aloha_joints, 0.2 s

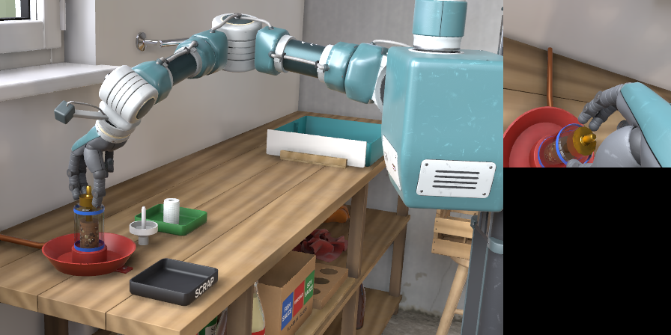R joints 100 30 -107 96 63 -93 117, 604 -120 127, 2 0 -100, 64 -77 2, 43, tips 15 18 124, 24 76 126, 6 75 125, -10 40 66, -21 39 59. Torso joints 623. Base. Camera 306 1106 502, 1 -97 -25, -100 -2 4
[1.742, 0.523, -1.866, 1.669, 1.093, -1.629, 2.041, 0.44, 0.015, 0.018, 0.124, 0.024, 0.076, 0.126, 0.006, 0.075, 0.125, -0.010, 0.040, 0.066, -0.021, 0.039, 0.059, 0.623, 0.000, 0.000, 0.000]

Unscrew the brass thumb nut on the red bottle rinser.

[1.724, 0.382, -1.865, 1.443, 1.290, -1.832, 2.377, 0.45, 0.015, 0.018, 0.124, 0.024, 0.075, 0.126, 0.006, 0.075, 0.125, -0.010, 0.040, 0.065, -0.021, 0.039, 0.060, 0.623, 0.000, 0.000, 0.000]
